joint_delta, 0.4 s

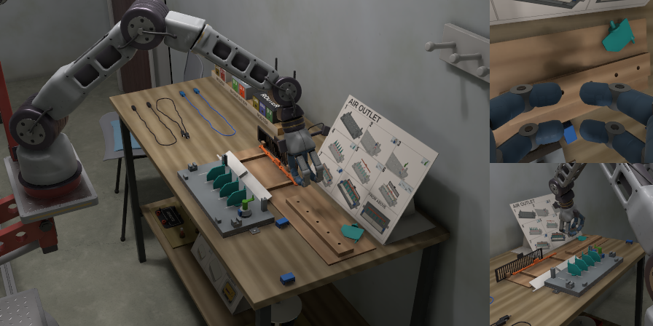R joints 31 44 79 -27 42 85, 897 -443 94, 9 -41 -91, -16 -91 39, 14, tips 19 -15 131, 18 15 131, -18 15 131, -18 -15 131. Torso joints 323. Base. Camera 175 -1574 980, 37 77 -52, 90 -44 -1

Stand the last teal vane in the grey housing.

R564581378642419623501t500500500i500500500m500500500r500499500 B500500500
